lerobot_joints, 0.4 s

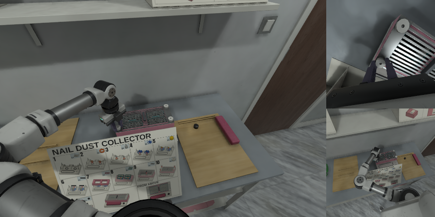R joints -62 97 99 102 85 80 100, 737 105 111, -1 0 -100, 67 -75 0, 25. Torso joints 677. Base. Camera 250 -18 672, 70 -15 -70, -21 -98 0
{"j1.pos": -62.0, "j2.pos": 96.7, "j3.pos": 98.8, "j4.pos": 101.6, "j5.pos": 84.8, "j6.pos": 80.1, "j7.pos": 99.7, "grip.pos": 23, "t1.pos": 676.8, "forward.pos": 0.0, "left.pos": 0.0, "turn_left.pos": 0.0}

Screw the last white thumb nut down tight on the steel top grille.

{"j1.pos": -62.1, "j2.pos": 95.8, "j3.pos": 98.1, "j4.pos": 101.4, "j5.pos": 85.5, "j6.pos": 81.3, "j7.pos": 141.8, "grip.pos": 14, "t1.pos": 676.8, "forward.pos": 0.1, "left.pos": -0.1, "turn_left.pos": 0.0}
